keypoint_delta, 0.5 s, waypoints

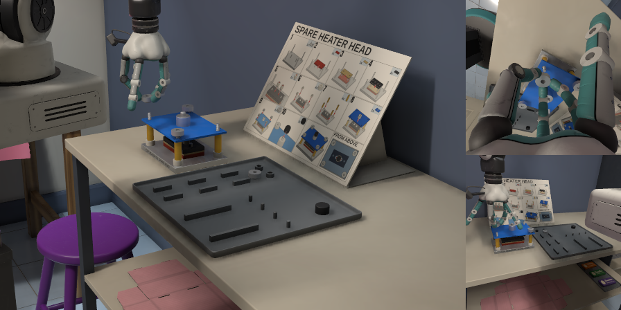R -192 510 1719, 0 100 0, 100 0 8, 21, tips 0 -19 146, 99 -33 140, 11 15 146, -11 15 147, -100 -32 140. Base. Camera 645, 0 36 93, 100 -1 0

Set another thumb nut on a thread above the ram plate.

R503521501515499502485499500t500509495i502499499m494494497r506493496l499500500 B500500500
